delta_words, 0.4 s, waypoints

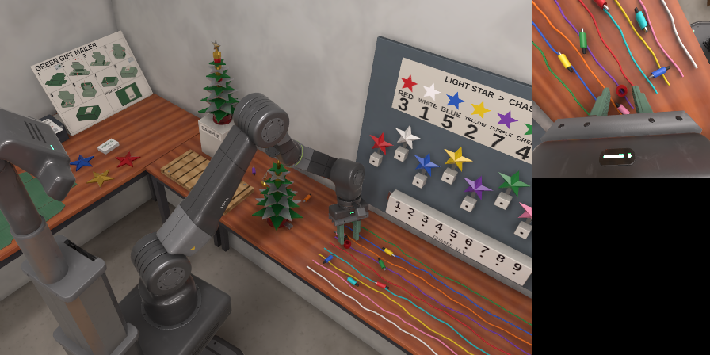R 250 1070 883, 8 97 -25, -95 0 -33, 40. Base. Camera 1112, 0 68 73, 100 0 0

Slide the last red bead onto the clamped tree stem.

R left 1 down 25 away 2 tipaway 0 B500500500
